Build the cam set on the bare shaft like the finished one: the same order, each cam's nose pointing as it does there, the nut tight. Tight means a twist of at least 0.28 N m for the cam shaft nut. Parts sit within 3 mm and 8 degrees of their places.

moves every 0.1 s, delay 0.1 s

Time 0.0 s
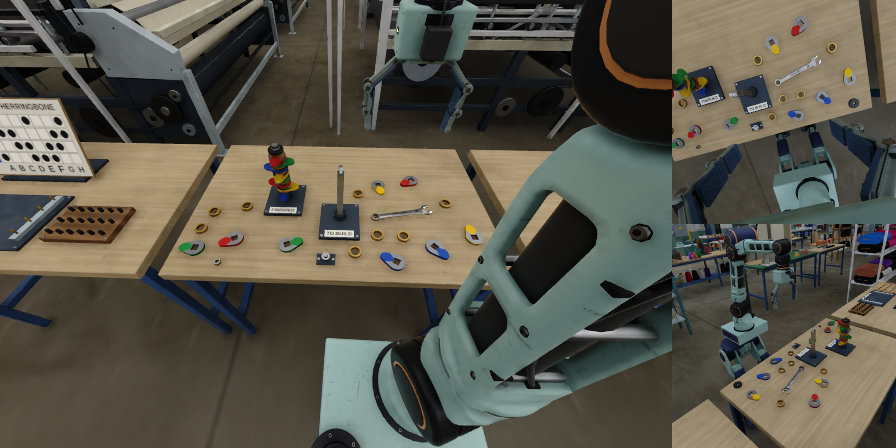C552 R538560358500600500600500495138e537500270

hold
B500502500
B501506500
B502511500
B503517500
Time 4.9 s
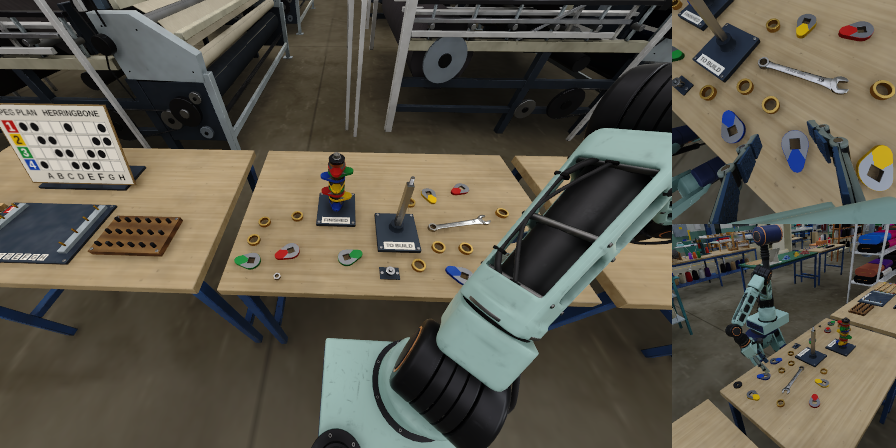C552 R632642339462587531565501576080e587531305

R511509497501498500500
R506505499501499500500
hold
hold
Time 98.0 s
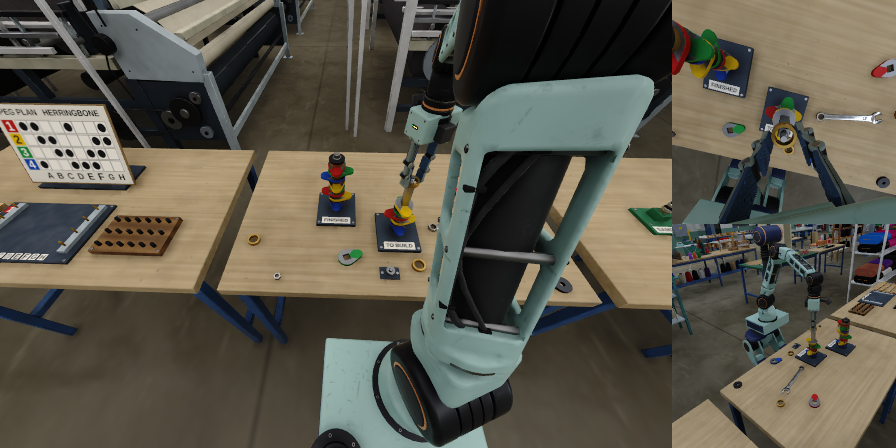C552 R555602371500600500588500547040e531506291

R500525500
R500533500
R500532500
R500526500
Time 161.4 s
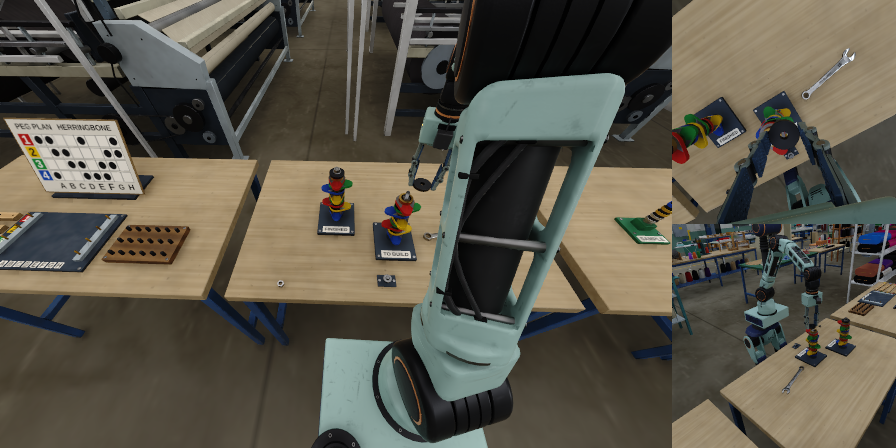C552 R564605373500600500595500470049e534508295

hold
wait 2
R492499498
R484500496
R479502495
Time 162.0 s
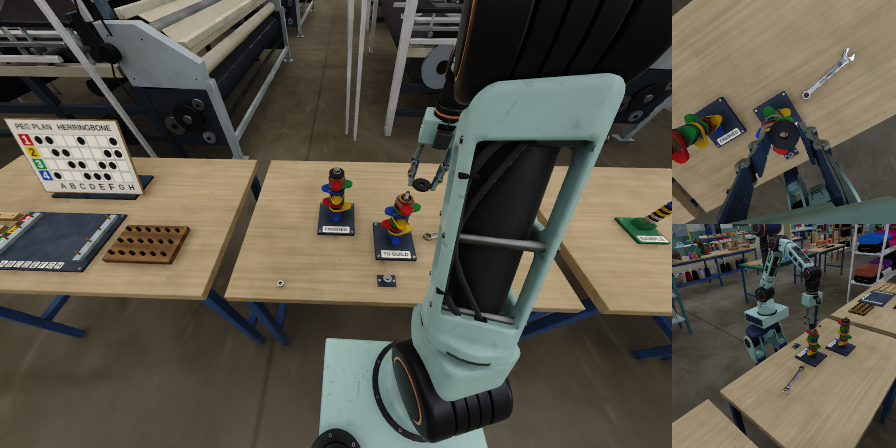C552 R563605373500600500595500470049e534507294

R481505496
R488507498
R495508499
R499507500
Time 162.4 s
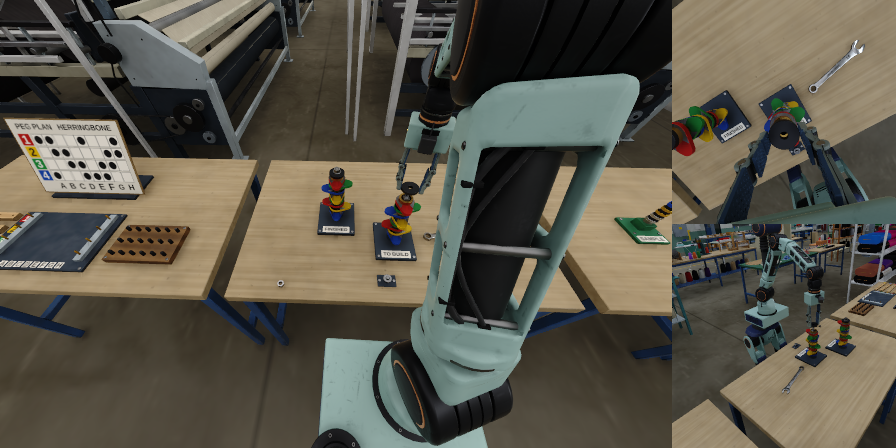C552 R555608371500600500595500470049e532507292

R500507500
R500509499
R500511500
R500510501
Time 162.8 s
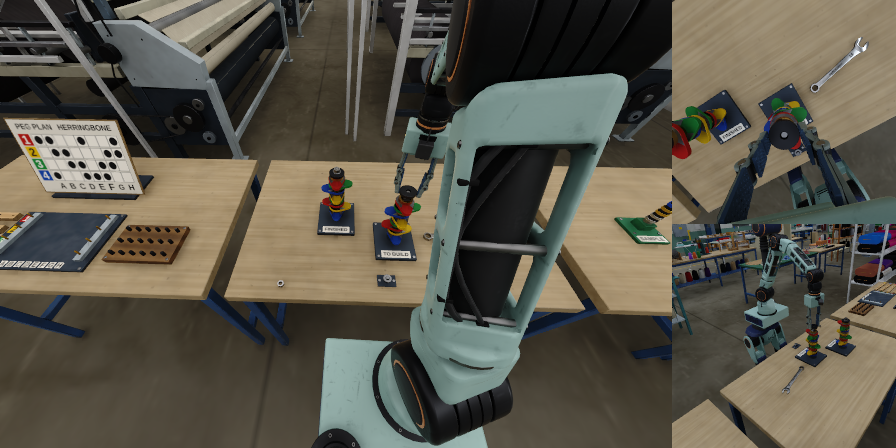C552 R555611371500600500595500470049e532507293

R500508500
R500505500
R500503500
hold
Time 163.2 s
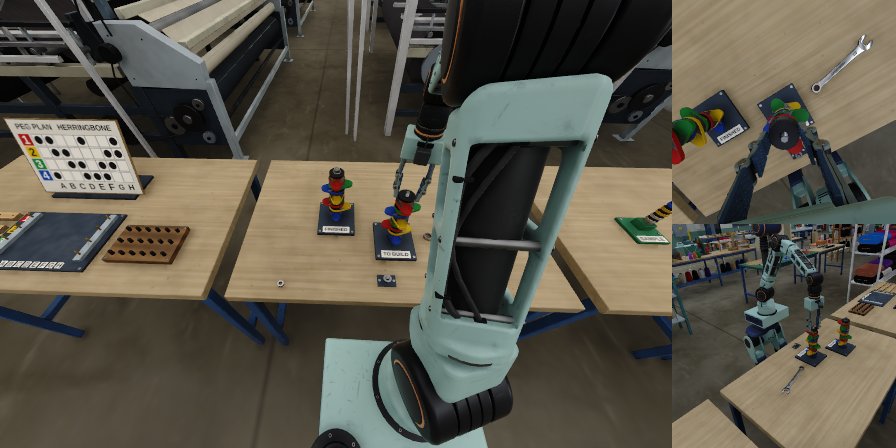C552 R555615371500600500595500470049e532508295

hold
R500501500500500500517
hold
hold
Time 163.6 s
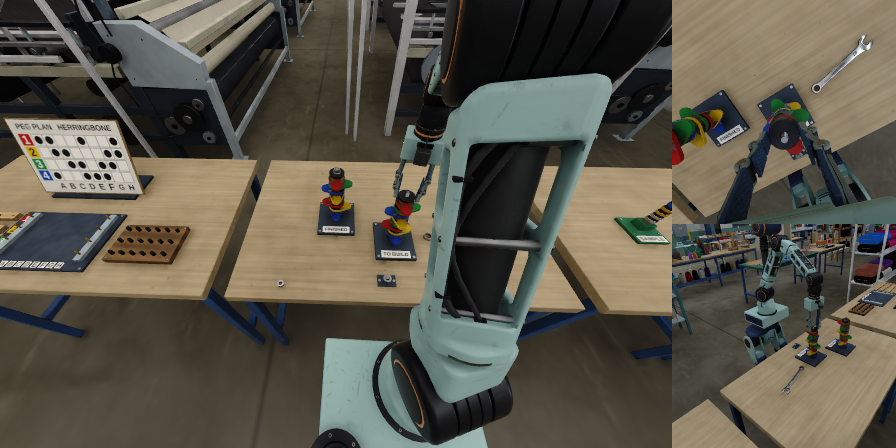C552 R555615371500600500595500470057e532508295

hold
hold
hold
R499500495
R496500488500499500500
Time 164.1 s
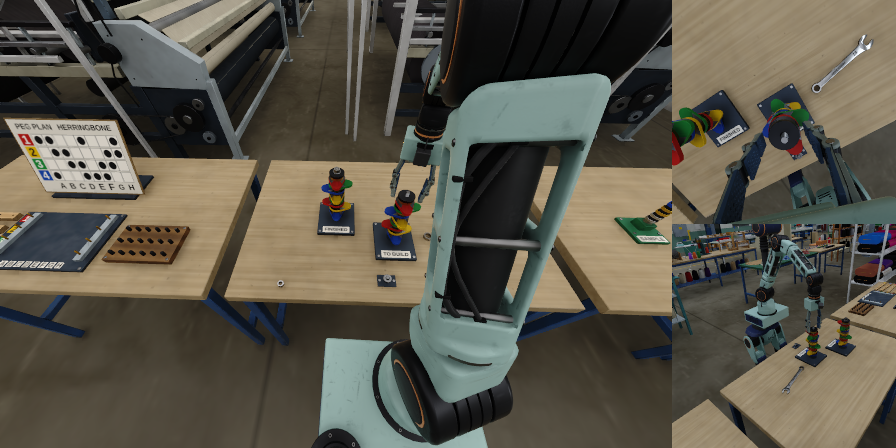C552 R555615371500600500595500470066e532507294

R493502475500498500500
R490506462500496500500
R490514453500494500500
R491526448500492500500
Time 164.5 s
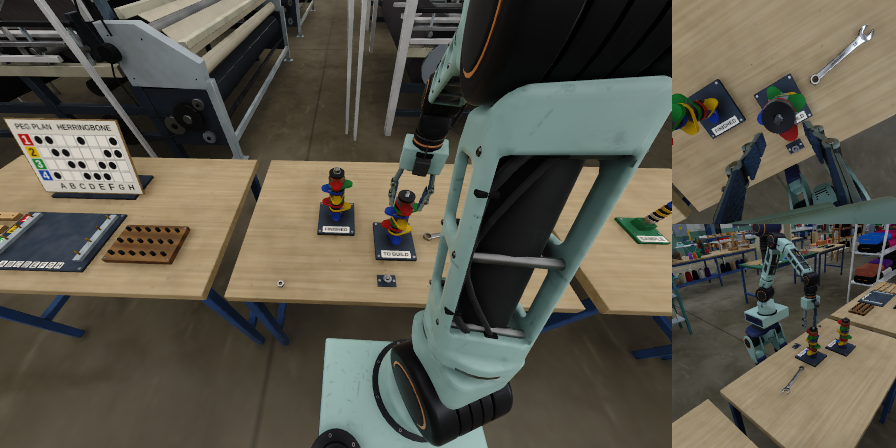C552 R553617361500600500596500473066e533504286

R492538452499491500489
R492548460499489500500
R490552467499489500485
R488550473500492500500
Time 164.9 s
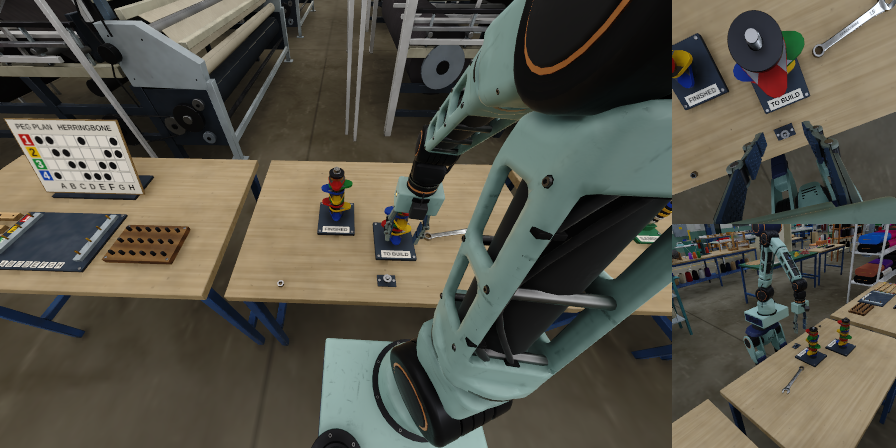C552 R548636339500600500599500489054e534502281

R490541479500495500500
R494530483
R497519488500499501500
R499510493
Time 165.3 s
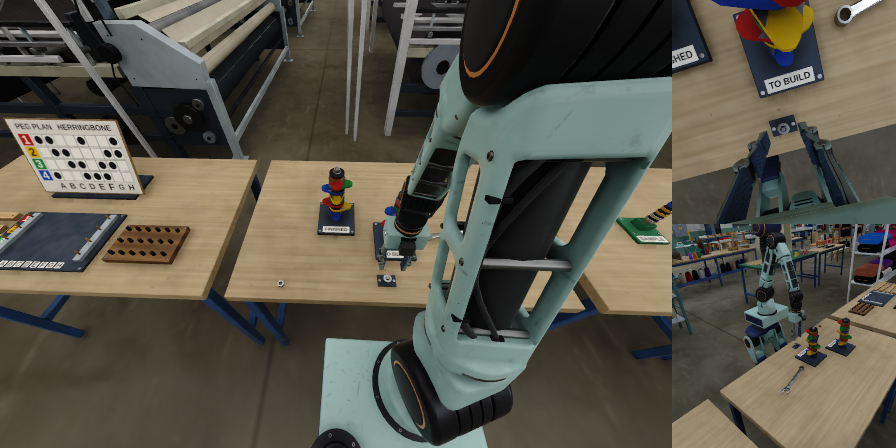C552 R545651331501600500600499495051e532505288

R500505497
R499502499
hold
hold
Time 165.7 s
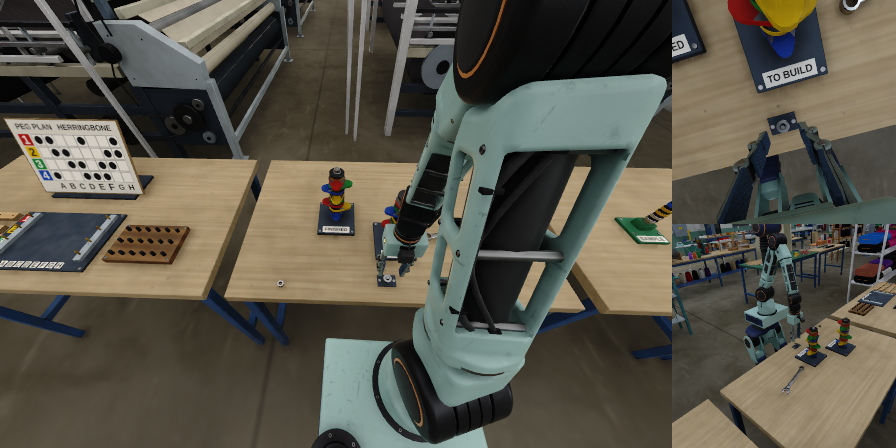C552 R545654329500600500600500496051e533506290

hold
hold
R500508500
R499516500
R499521500
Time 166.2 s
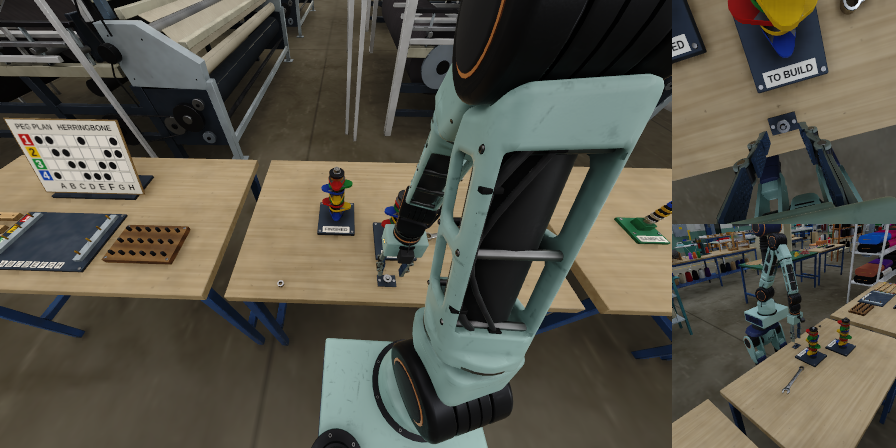C552 R544656329500600500600500496051e533507294

R499520500
R499514500
R500508500500500500471
hold
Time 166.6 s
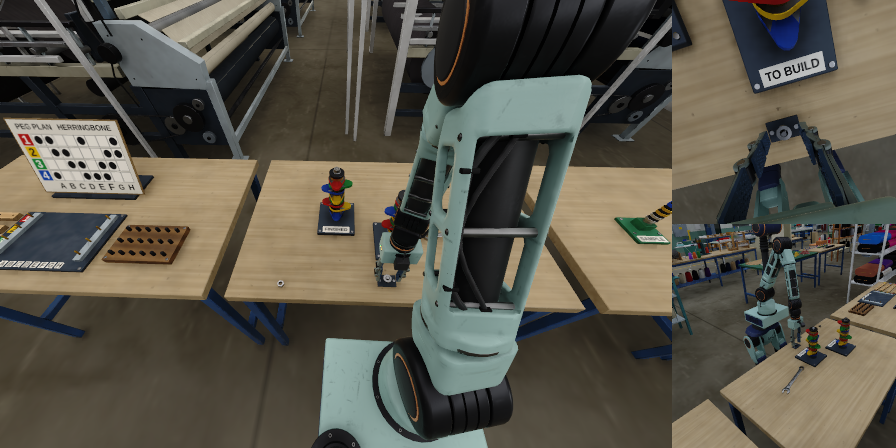C552 R544663329500600500600500496051e534511301

hold
hold
hold
hold
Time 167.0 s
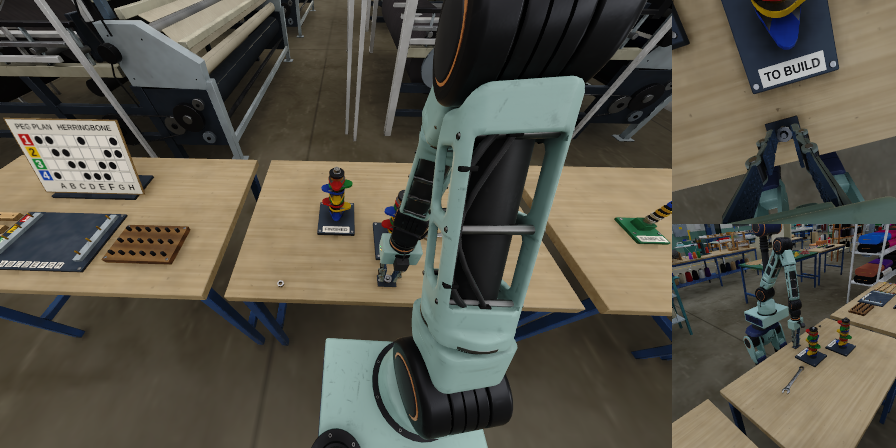C552 R544664329500600500600500496026e534511301

R500499500
R500492500
R500484501500499500500
R499473508500496500500
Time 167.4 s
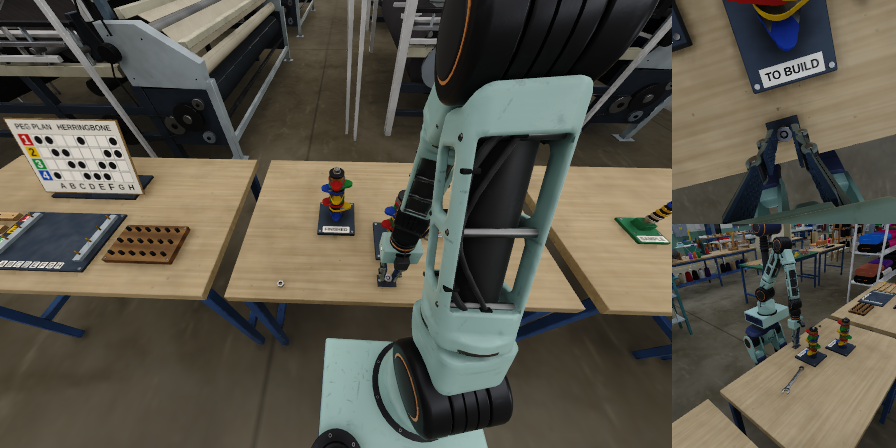C552 R544660329500600500600500496026e533509297

R497464517500493500500
R496456523500488500500
R496449528500485499500
R498447529499484499500
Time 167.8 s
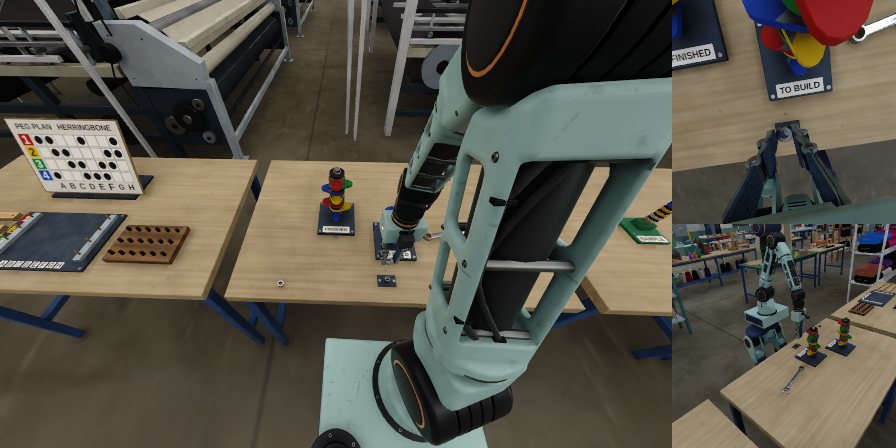C552 R542642338500600501599500513026e533503283

R499446530499484500500
R501446531500485500500
R504448533500486500500
R508452539500487500500
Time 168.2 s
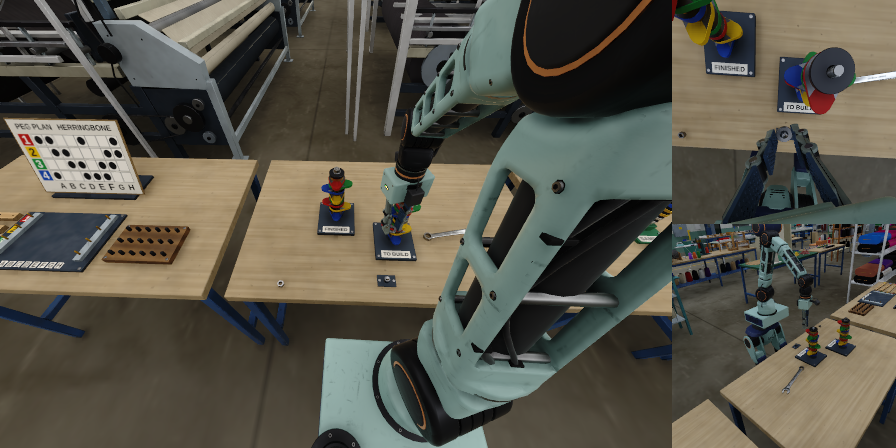C552 R543618352500600500594500535026e535501277

R511461542500489500500
R514474541500492500500e494508527
R515486536500495500500e494510529
R511495528
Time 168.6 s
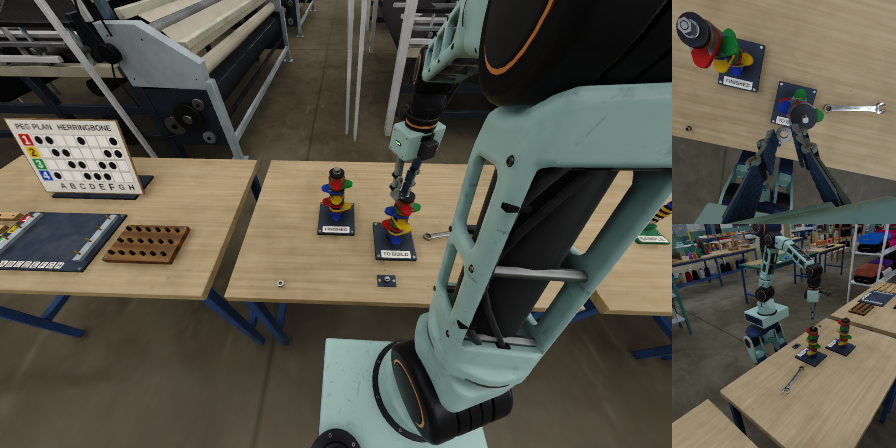C552 R548606366500600500589500545026e534503284

R508499517
R505500510
R503501505
hold
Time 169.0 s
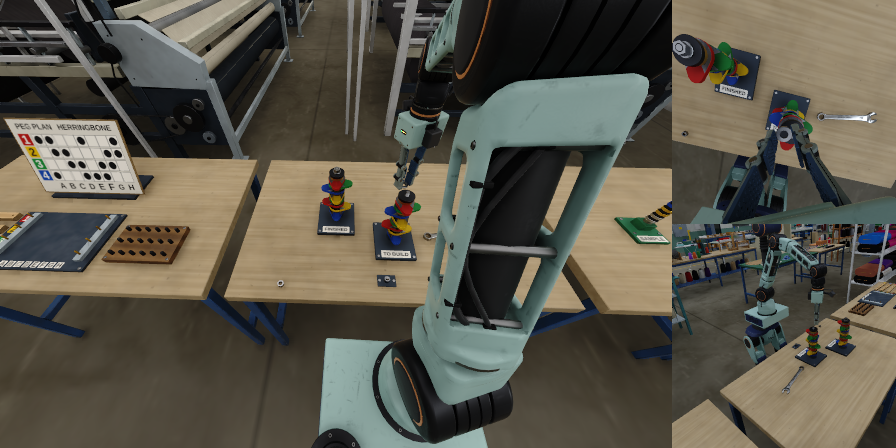C552 R551605374500600500589500546026e533507292

hold
R500500500
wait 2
R506500496
R511502493
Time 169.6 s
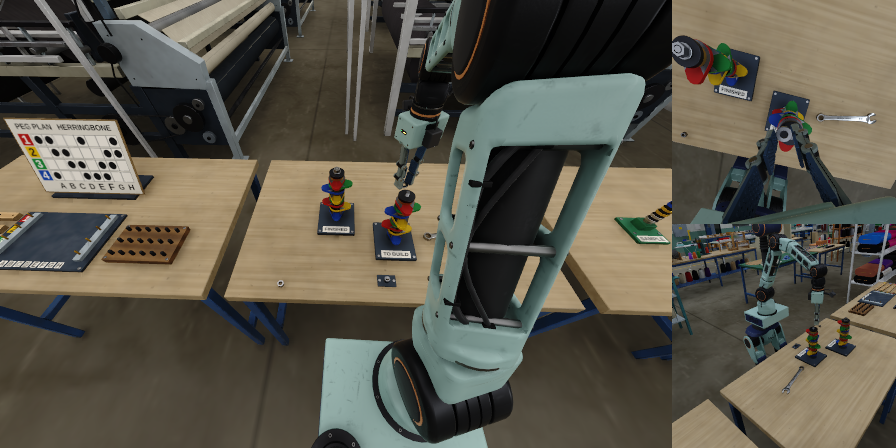C552 R552605373500600500589500546026e534506292

R511505493
R506509495
R502509498
R501507500
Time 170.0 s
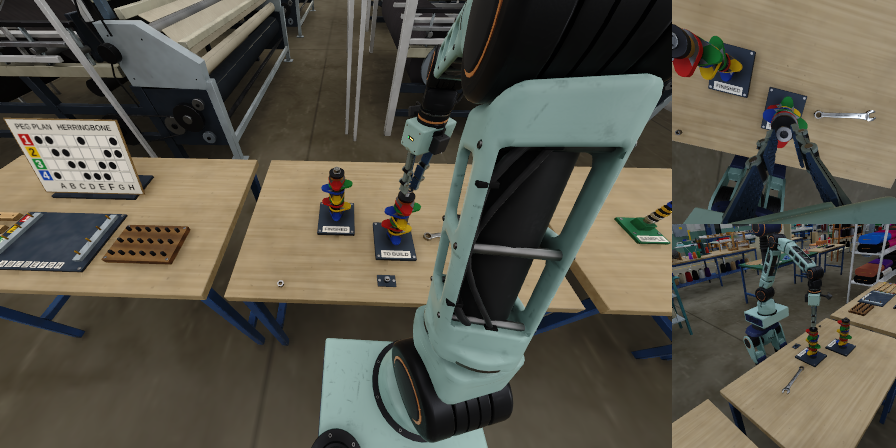C552 R555608371500600500589500546026e534506292

R500507500
R500507500
R500507500
R500507500
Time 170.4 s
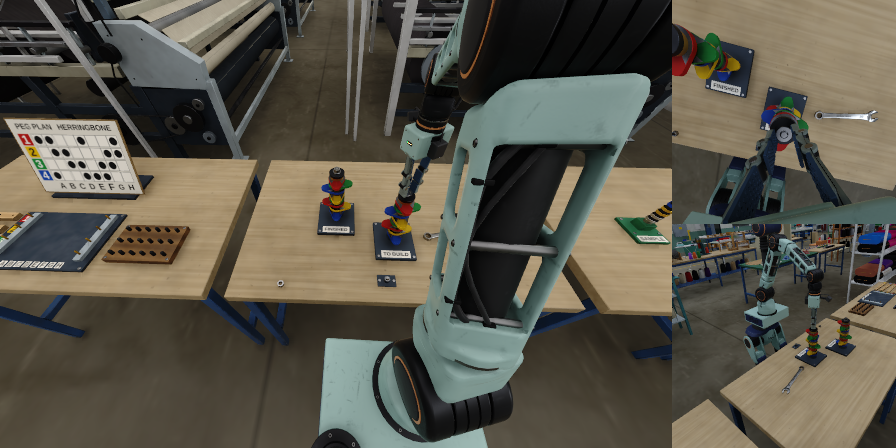C552 R555611371500600500589500546026e534507293

R500505500
R500503500
hold
hold
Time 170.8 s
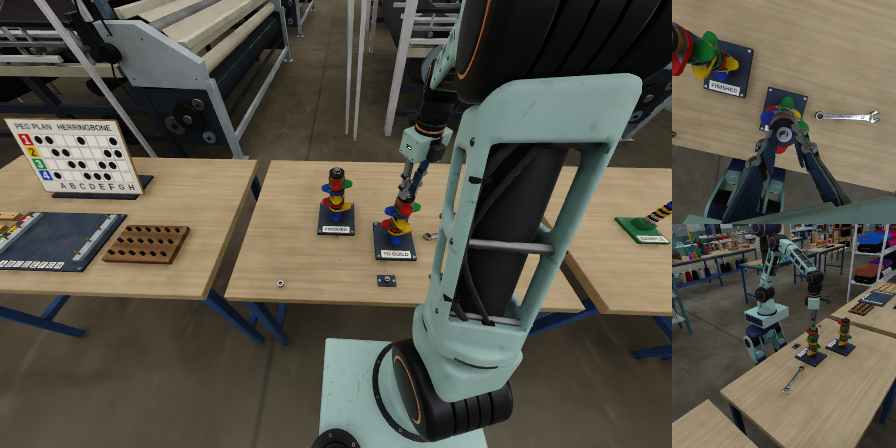C552 R555613371500600500589500546026e534507294

R500500500500500500517
hold
hold
hold
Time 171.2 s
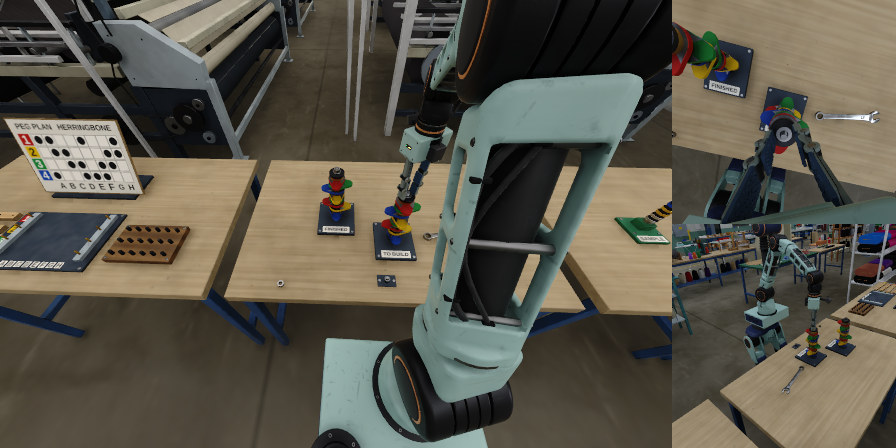C552 R555613371500600500589500546043e534507293

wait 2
R499499500
R496494498500499500500
R491488496500498500500
R481486491500496500500
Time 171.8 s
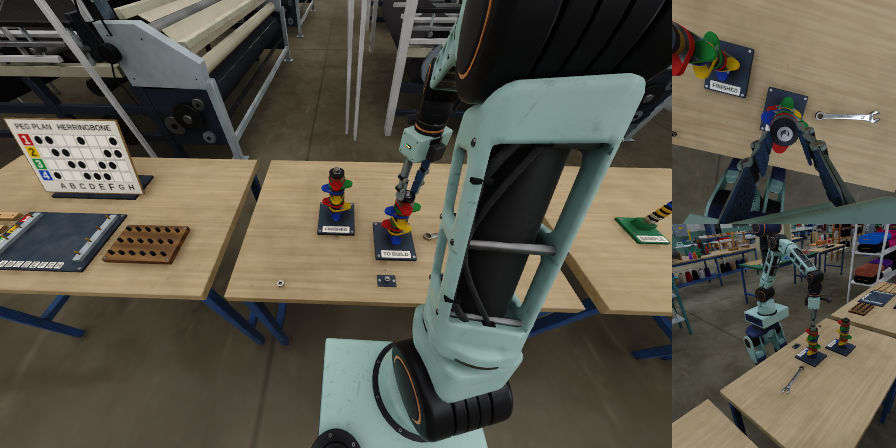C552 R554612371500600500588500547043e534507292

R471489487500493500500
R460499483500488500500
R454511480500484500500
R452521479500483500500
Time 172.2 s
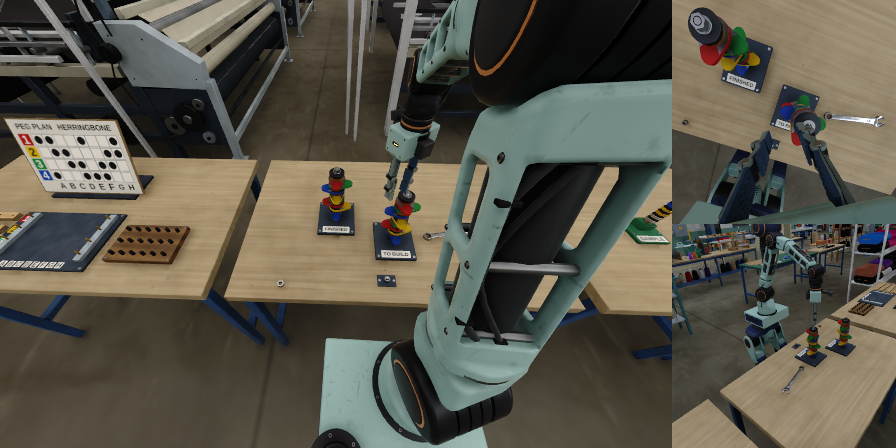C552 R540609364500600501581499559043e532503283

R453528478499482500500
R455533478499482501500
R455535477500483501500
R455533476500485501500
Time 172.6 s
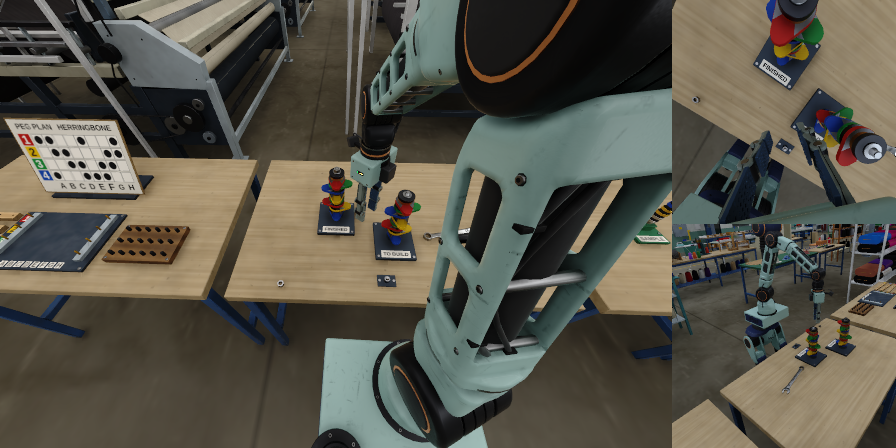C552 R522620356501600500565500576043e530503282

R453531475500486501500
R451530476500487501500
R450529476500487500500
R450527477500488500500e474508508
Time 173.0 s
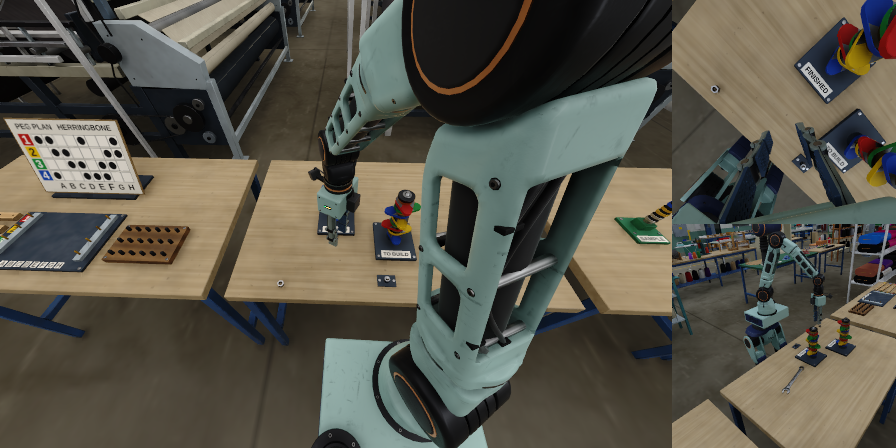C552 R501634345500600500547500588043e524505284

R450527477500488501500e472510509
R449528477500487501500e471512510
R450528478500487501500e470514510
R455525480500488501500e471515508
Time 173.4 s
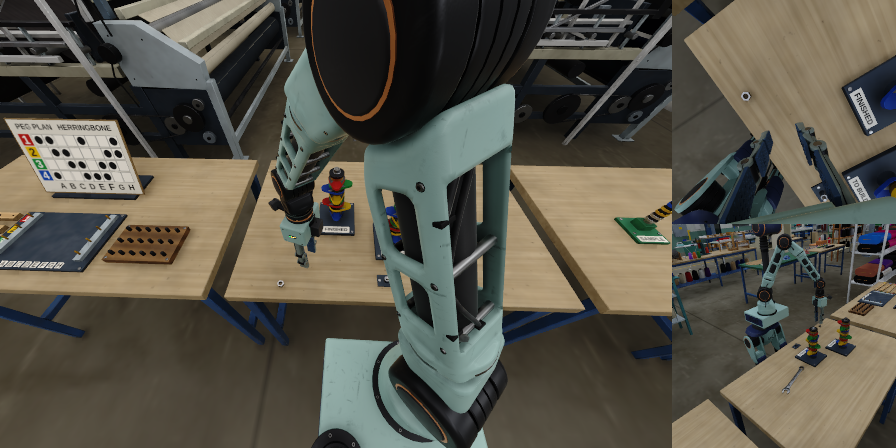C552 R477648334501600500527499596043e508511289

R460522482500490501500
R469517487500493501500
R479512491500495501500
R488507496500496501500
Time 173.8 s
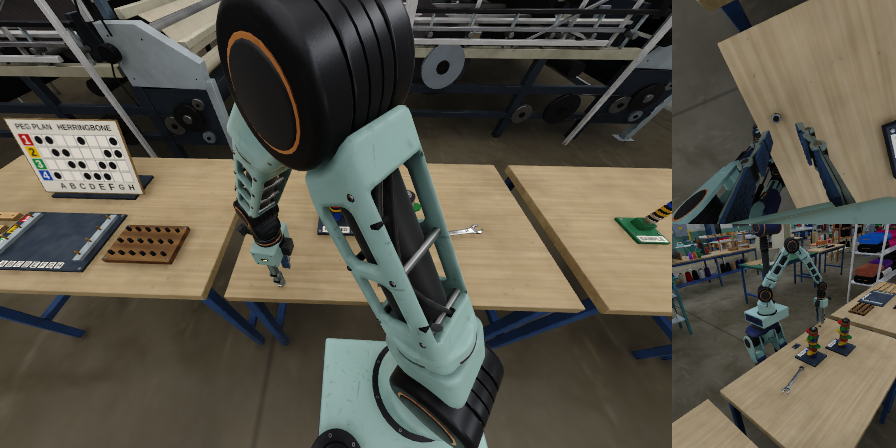C552 R461657327501600500513500599043e498516291

R494504497
R497501499
hold
hold
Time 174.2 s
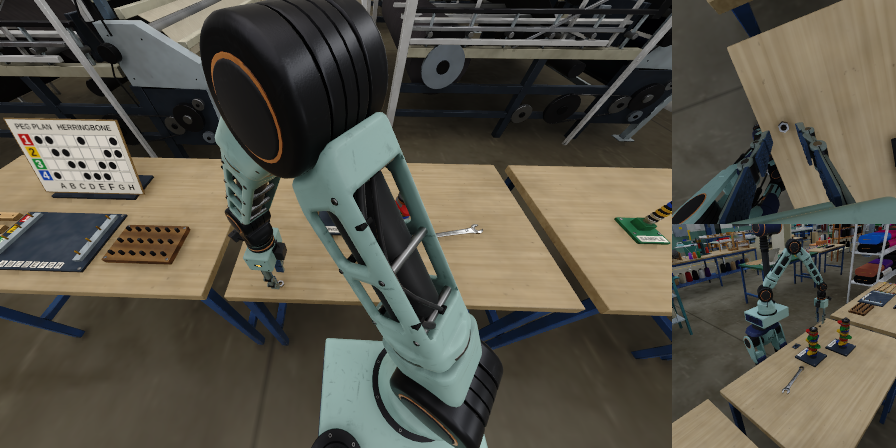C552 R458658326500600500511500599043e497517291

hold
hold
R501509500
R501517499500499500500
R500521499
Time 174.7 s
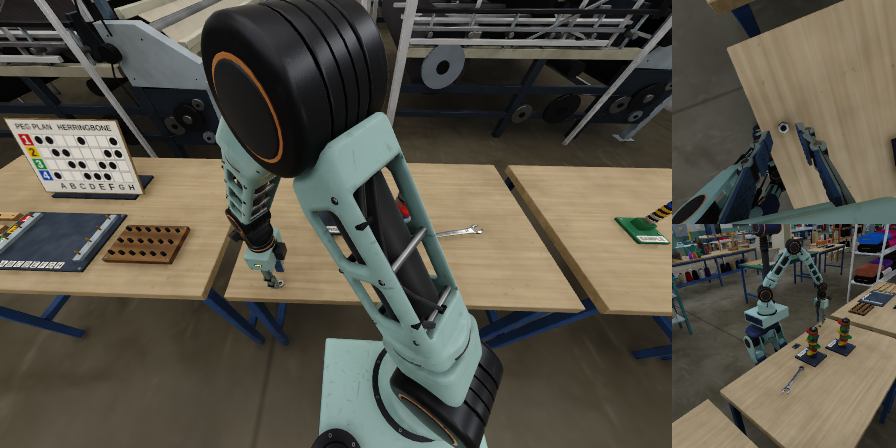C552 R458659326500600500511500599043e496518292

R500519500
R500514500
R500508500500500500470
R500503500
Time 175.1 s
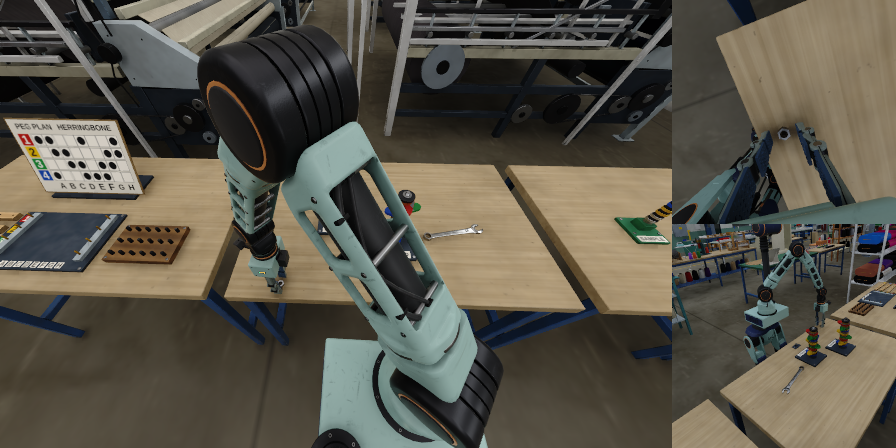C552 R459668325500600500510500600043e492522296

hold
hold
hold
hold
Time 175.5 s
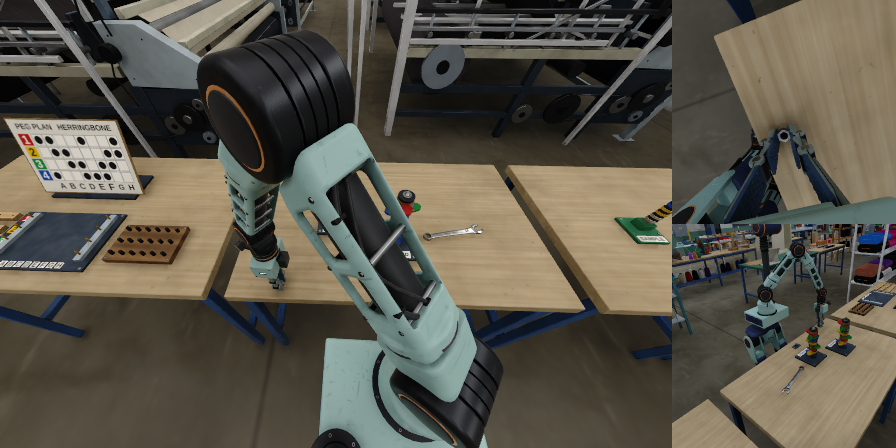C552 R459668325500600500510500600018e492522296

R500499500
R502493501
R506485503500499500500
R517477508500497500500
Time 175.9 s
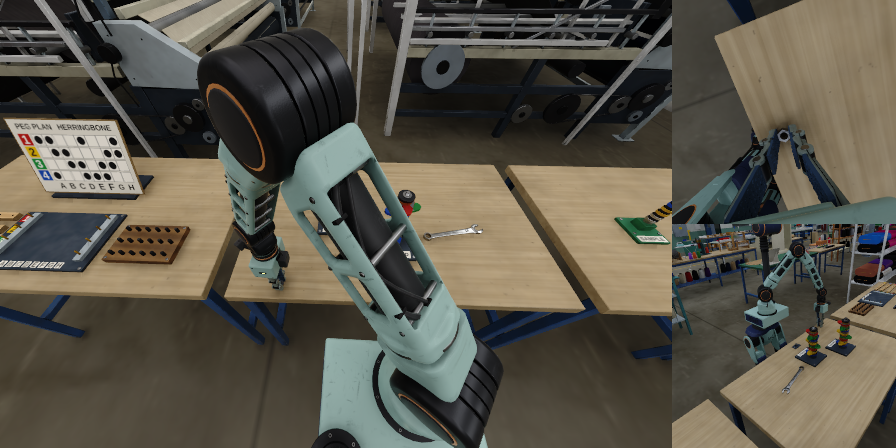C552 R459667325500600500510500600018e493522295

R528472513500494500500
R538470518499490500500
R545470520499487500500
R548469523500487500500
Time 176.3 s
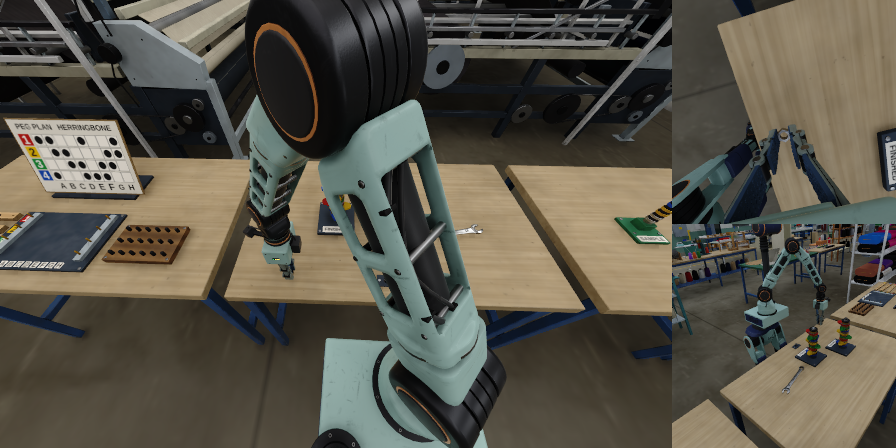C552 R472654332500600500498500600018e510512294

R549469522500488499500
R549469522500490499500
R549469523500491499500
R548470523500492499500
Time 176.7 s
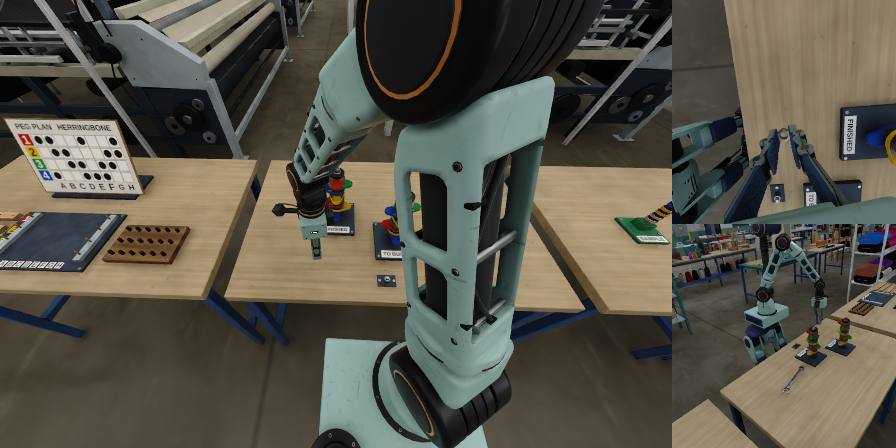C552 R494640342499600500481500598018e525506288

R547470523500493499500
R548470523500493499500
R550469523500492499500
R549470523500492500500
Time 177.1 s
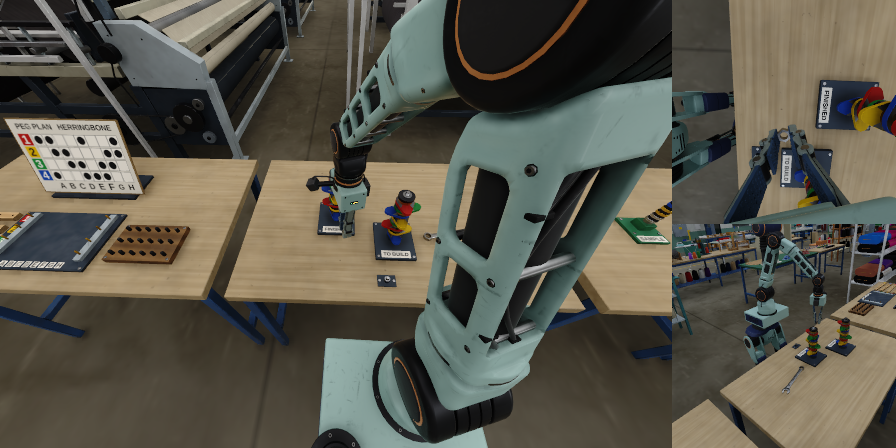C552 R512629351500600500472500596018e532504285

R549470523500493500500
R548471523500493499500
R547472523500493499500
R541476519500494499500e505502506
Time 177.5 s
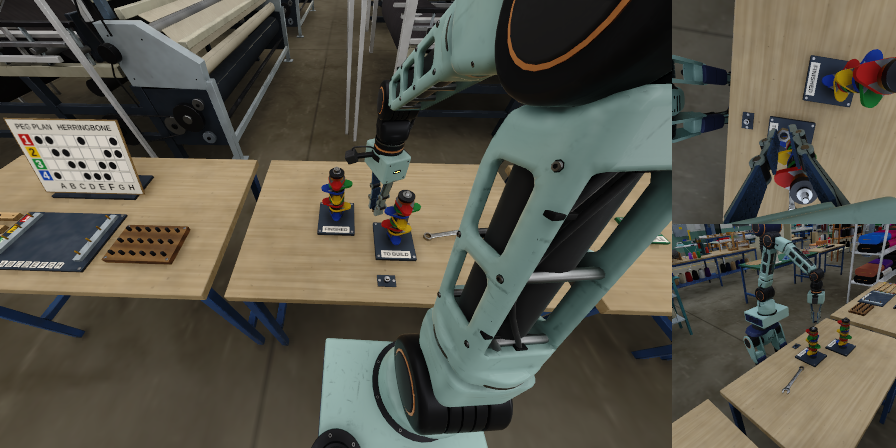C552 R534615361500600500461500592018e537503284

R534480515500496500500e503502506
R522486511500497500500
R514492507501498499500
R508496504
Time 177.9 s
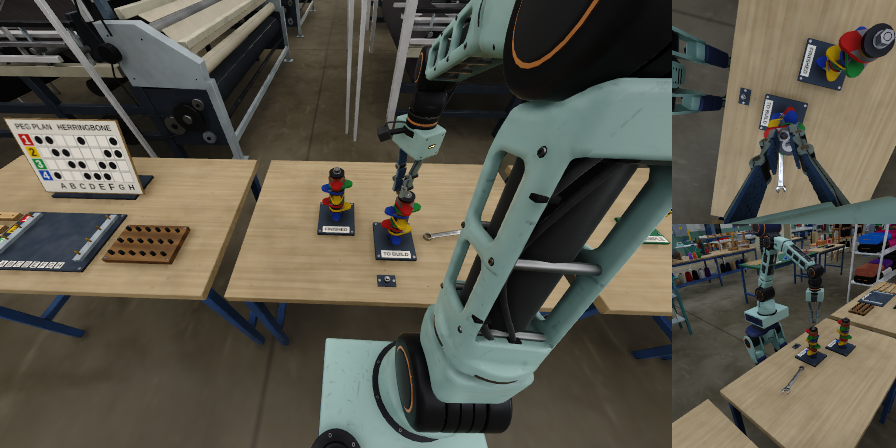C552 R549606368499600499454500589018e540504287

R503498502
R501499501500500500500
hold
R500500500
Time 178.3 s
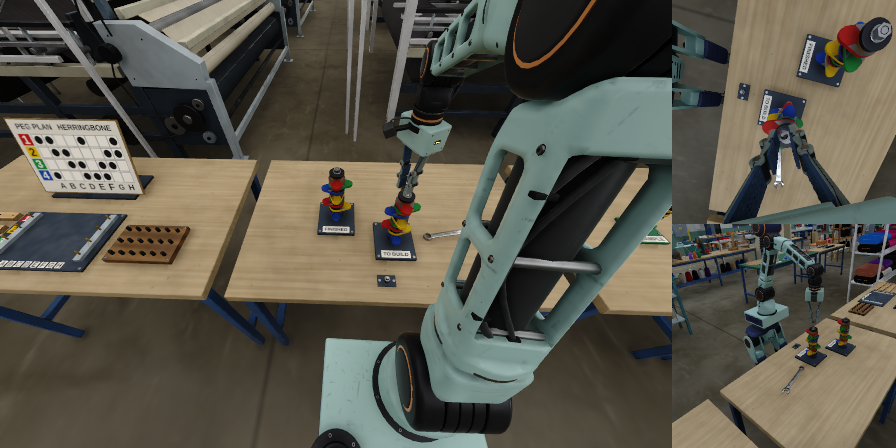C552 R551605369500600500454500589018e540504287

hold
hold
R506500503
R511501505
R512505505
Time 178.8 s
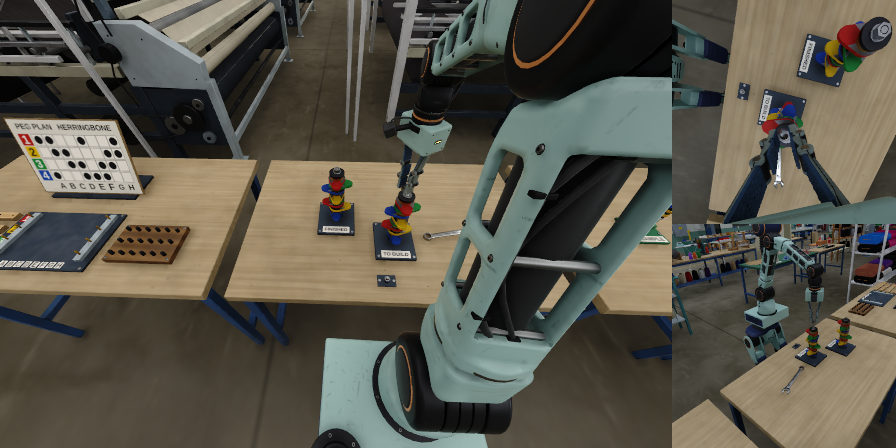C552 R552605370500600500454500589018e541505288

R508509504
R504509502
R501507501
R500506500
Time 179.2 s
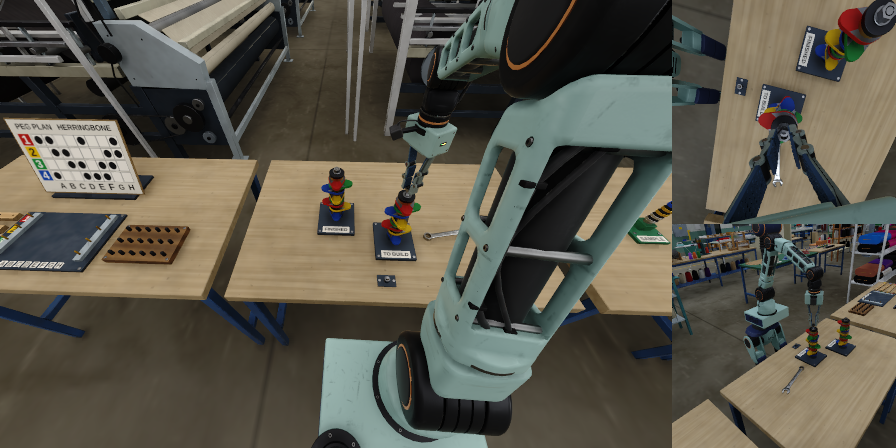C552 R555608371500600500454500589018e541506290

R499505500
R500504500
hold
hold
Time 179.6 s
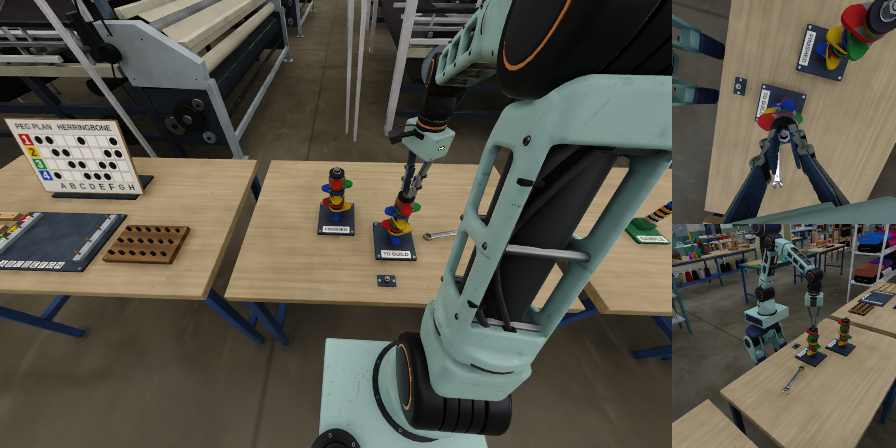C552 R555610371500600500454500589018e541506291

R500501500500512500500
R500501500500526500500
R500501500500540500500
R500501500500550500500
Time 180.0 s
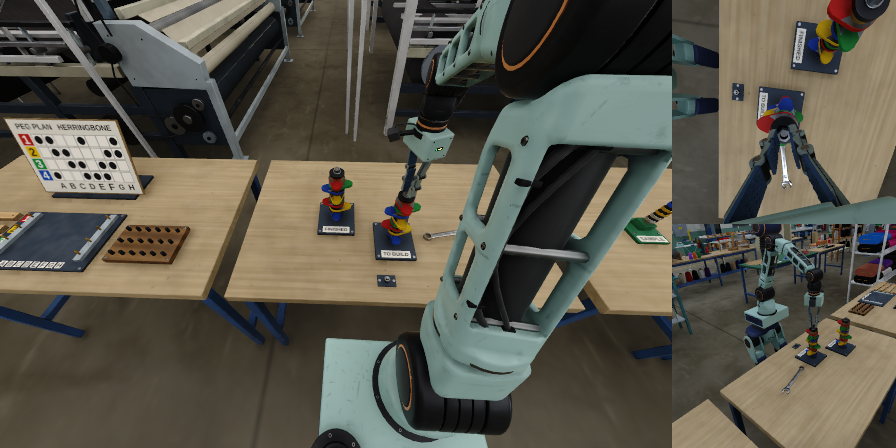C552 R555610371500600500478500598018e540506291

R500501500500555500500
R500501500500555500500
R500501500499555500500
R500501500500554500500
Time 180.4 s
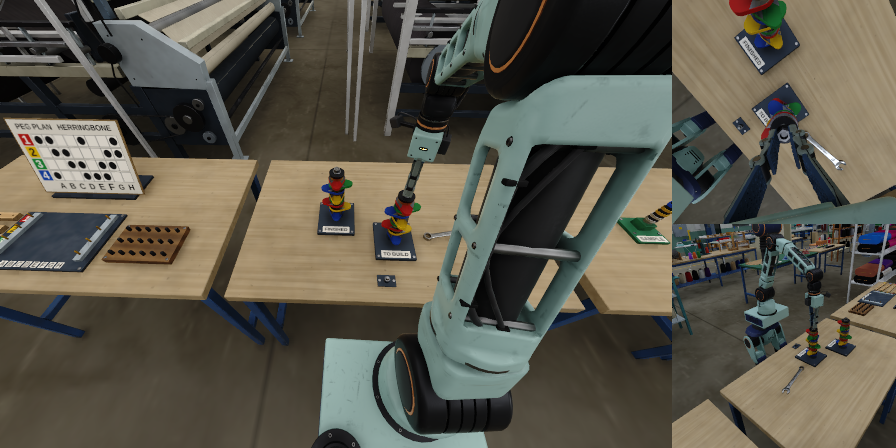C552 R555610371500600500555500583018e538506292

R500501500500555500500
R500501500500554500500
R500501500500554500500
R500501500499555500500e490502504
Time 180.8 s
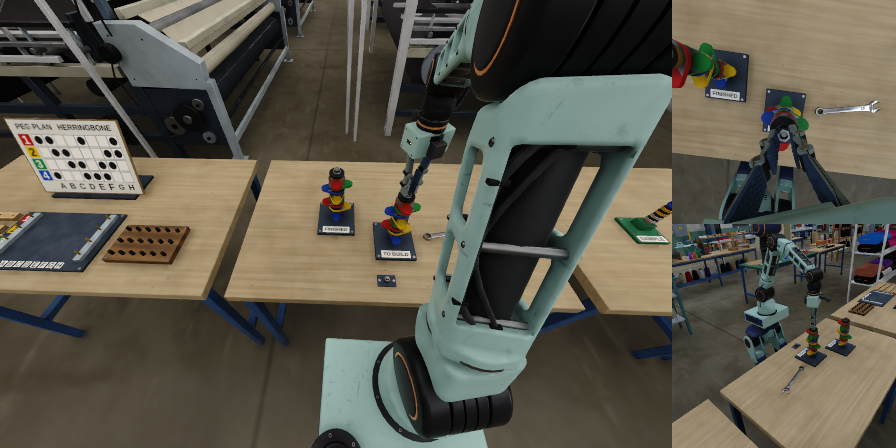C552 R555610371500600500599500516018e536506292

R500501500499554500500
R500501500500555500500
R500501500500554500500
R500501500500554500500
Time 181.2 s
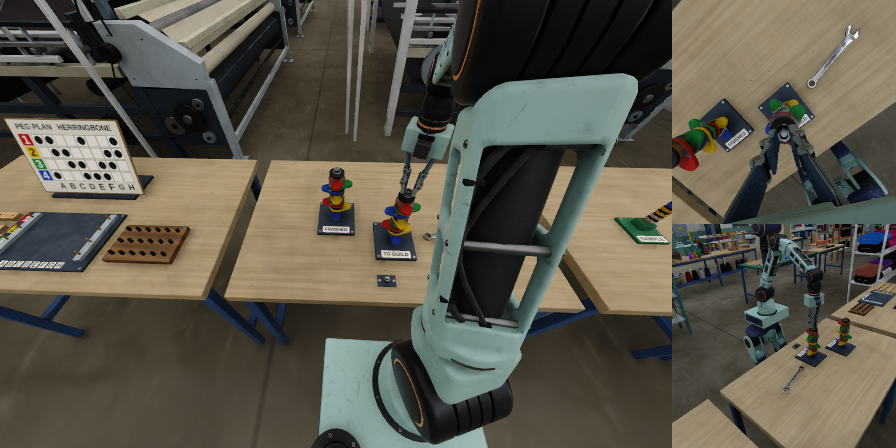C552 R555610371500600500579500439018e532507293

R500501500500555499500
R500501500499555500500
R500501500499554500500e487503504
R500501500500555500500
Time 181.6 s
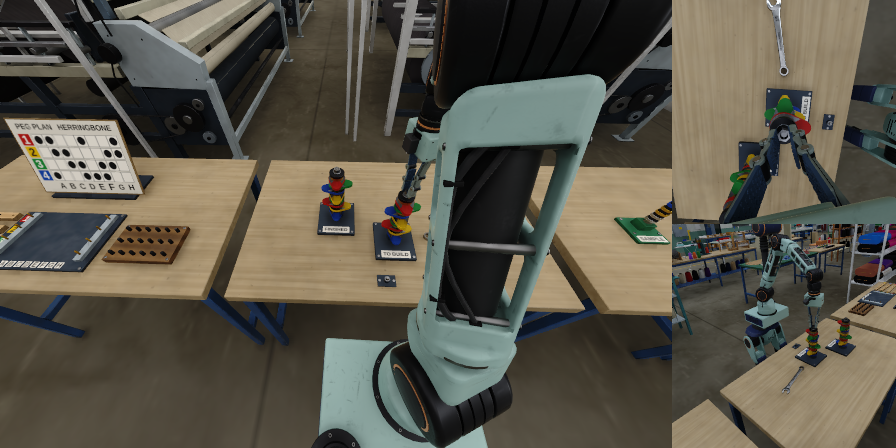C552 R555610371500600500520500402018e529507294

R500501500500555499500
R500501500499554499500
R500501500499554500500
R500501500500555500500
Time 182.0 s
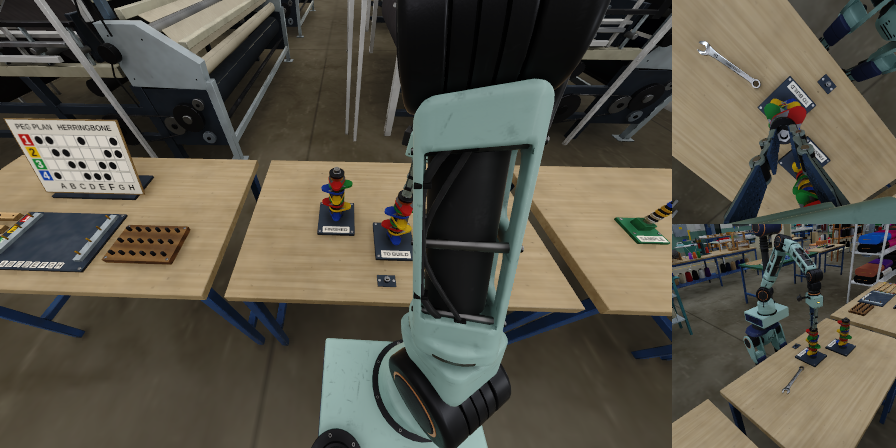C552 R555610371500600500442500419018e524509295

R500501500500555499500
R500501500499552500500e482508507
R500501500499540500500
R500501500499526499510
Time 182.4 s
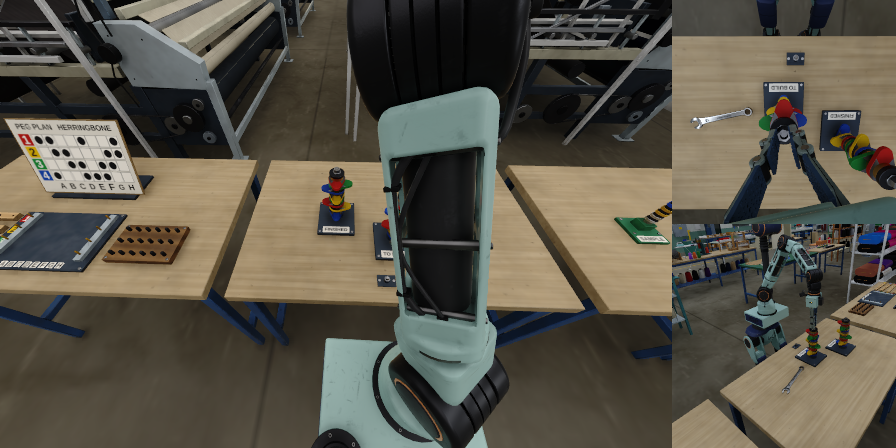C552 R555610371499600500400500493018e516512297

R500501500500513500500
R500500500500504500500
hold
R500500500500497500500
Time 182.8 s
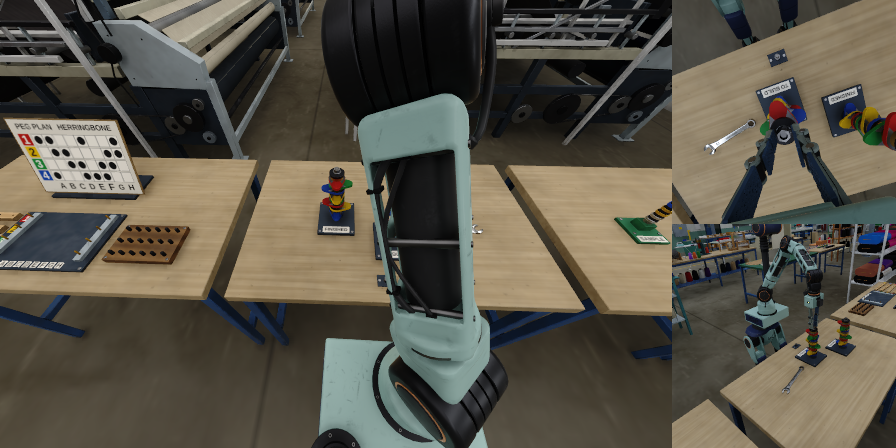C552 R555611371500600500401500511028e515512298

R500500500500487500500
R500500500500474500500
R500500500500459500500
R501500500500447500500
